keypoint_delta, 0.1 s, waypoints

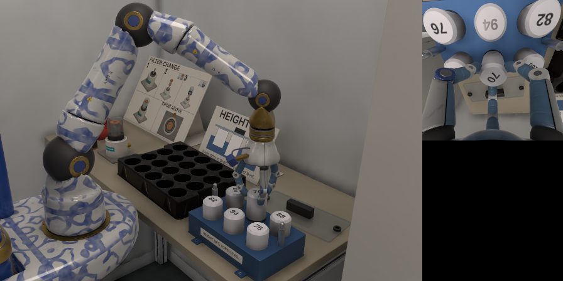R 125 542 951, 0 100 -1, -12 1 99, 44, tips 0 -30 146, 27 15 146, -25 15 146. Base. Camera 673, 1 39 92, 100 -2 0

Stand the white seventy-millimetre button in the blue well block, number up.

R501516500498501518502500489t500512496i484490494m512493496 B500500500
